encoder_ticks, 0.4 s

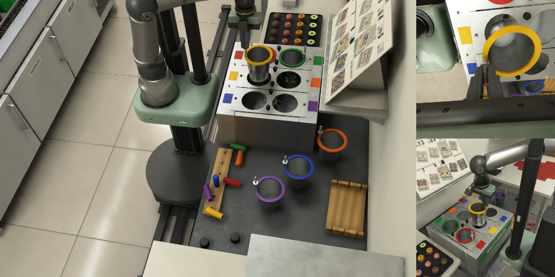R joints -20 19 103 113 -29 81 -47, -37 353 363, 21 0 -98, 1 100 0, 7. Torso joints 463. Base. Camera 1207 606 1501, -56 -21 -80, -21 97 -11
1815,2266,3220,3333,1722,2965,1509,7,463,0,0,2048

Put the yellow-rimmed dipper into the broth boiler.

1761,2260,3143,3388,1710,2888,1525,0,463,0,0,2048
